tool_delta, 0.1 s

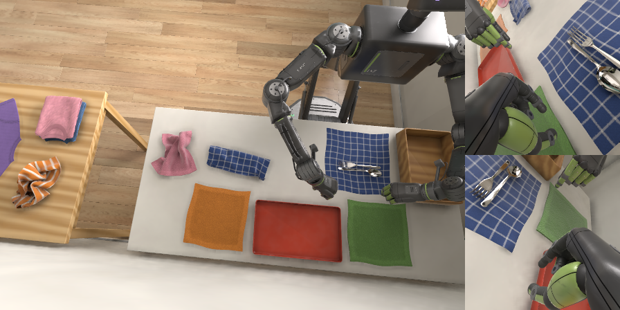R 360 1038 171, -2 99 -14, 98 -1 -21, 14, tips 15 26 125, 15 68 125, 6 43 74, -10 41 66, -22 39 60. L 636 1037 147, 0 99 -14, 98 -3 -20, 14, tips 15 -26 124, 15 -68 125, 6 -43 74, -10 -40 66, -21 -39 60. Base. Camera 1125, 0 96 29, 100 0 0

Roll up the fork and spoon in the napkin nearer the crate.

R515525509500506496499t500500500i500500500m500500500r500500500l500500500 L513514512501507495499t500500500i500500500m500500499r500500501l500500500 B500500500
